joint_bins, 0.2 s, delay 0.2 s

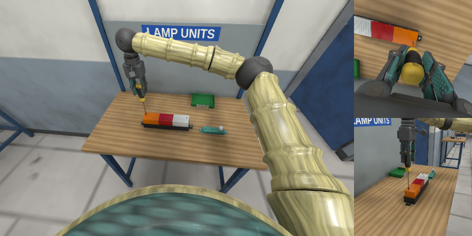R joints 96 3 97 87 -85 -98 88, 674 254 253, 2 0 -100, 6 100 0, 32. Torso joints 668. Camera 129 8 656, 68 7 -73, 10 -99 0

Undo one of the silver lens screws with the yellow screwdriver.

126 127 130 128 124 125 51 53 129
